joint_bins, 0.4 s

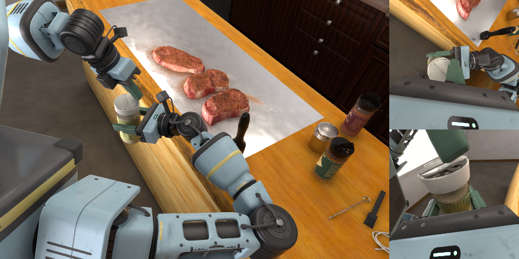R joints 75 71 -53 125 -38 39 -64, 412 -142 142, 9 97 -21, 100 -10 0, 61. L joints 138 -4 -80 85 97 -76 73, 425 -185 235, 22 -40 -89, -38 -88 30, 0. Torso joints 418. Camera -96 -426 743, 65 10 -75, 22 -97 7

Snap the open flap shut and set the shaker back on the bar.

128 128 128 128 128 128 128 118 124 130 125 134 124 131 131 0 128
